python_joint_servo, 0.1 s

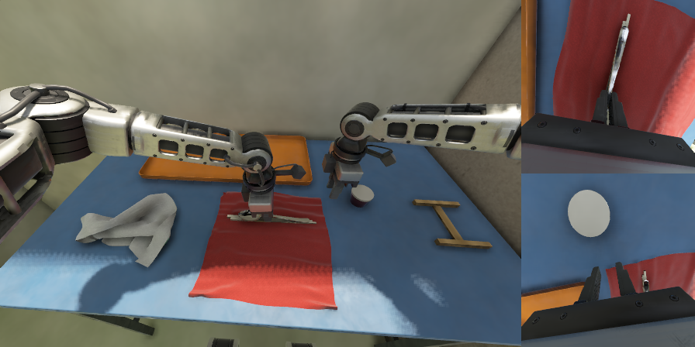R joints 92 38 -108 92 91 -73 -36, 477 -179 55, 0 0 -100, -100 2 0, 28. L joints 88 17 -108 96 -92 63 -12, 407 -1 26, -1 -14 -99, -100 2 0, 5. Torso joints 392. Base. Camera 121 4 467, 70 3 -71, 4 -100 0
right.servo_j([1.607, 0.656, -1.892, 1.600, 1.594, -1.271, -0.620])
right.gripper.move(0.028)
left.servo_j([1.528, 0.301, -1.890, 1.671, -1.614, 1.108, -0.210])
left.gripper.move(0.005)
torso.move(0.392)
base.move(0.000, 0.000, 0.000)

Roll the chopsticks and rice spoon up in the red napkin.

left.gripper.move(0.028)
